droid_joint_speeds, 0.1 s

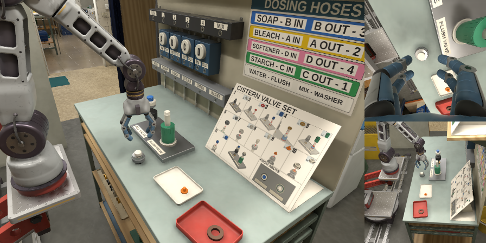R joints 13 4 133 0 43 4, 640 -81 129, 0 0 -100, 96 -29 0, 52, tips 18 -34 146, 18 34 147, -18 34 147, -18 -34 147. Torso joints 386. Camera 350 -830 621, 47 73 -49, 84 -54 0

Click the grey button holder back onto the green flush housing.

[0.04, 0.21, 0.25, 0.01, -0.50, -1.22, 0.59, 0.000, 0.000, 0.000, 0.000, 0.000, 0.000, 0.000, 0.000, 0.000, 0.000, 0.000, 0.000, 0.000]
